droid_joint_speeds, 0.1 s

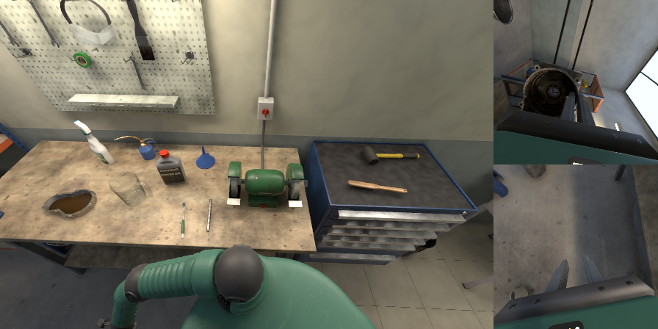R joints 2 114 25 48 75 -13 75, 571 -88 420, 36 8 -93, 20 -98 0, 34. L joints 69 68 49 139 131 63 52, 552 180 970, 94 -35 4, -3 3 100, 8. Torso joints 583. Base. Head -86 48. Camera 41 -78 1569, 4 -67 -74, -100 -7 0

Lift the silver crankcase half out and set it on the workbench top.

[0.00, 0.00, 0.00, 0.00, -0.01, 0.00, 0.01, 0.69, 0.00, 0.00, 0.00, 0.01, 0.01, 0.01, -0.01, 1.00, 0.001, 0.000, 0.000, 0.01, 0.00, 0.00]
